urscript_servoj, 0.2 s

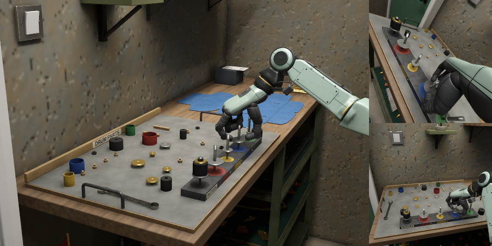R joints 6 -10 127 25 -89 -40, 447 62 55, 0 0 -100, 77 64 0, 20, tips 23 29 129, 23 82 131, 8 54 76, -14 51 68. Torso joints 711. Base. Camera -164 1154 514, 57 -76 -31, -80 -60 1
servoj([0.1057, -0.1806, 2.2098, 0.4433, -1.5488, -0.7031])
rq_move(210)
set_thumb([0.023, 0.029, 0.129])
set_index([0.023, 0.082, 0.131])
set_middle([0.008, 0.054, 0.076])
set_ring([-0.014, 0.051, 0.068])
set_torso([0.711])
set_base([0.000, 0.000, 0.0000])

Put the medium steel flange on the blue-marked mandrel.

servoj([0.1052, -0.1816, 2.2097, 0.4422, -1.5472, -0.7032])
rq_move(244)
set_thumb([0.023, 0.031, 0.129])
set_index([0.024, 0.079, 0.130])
set_base([0.000, 0.000, 0.0003])
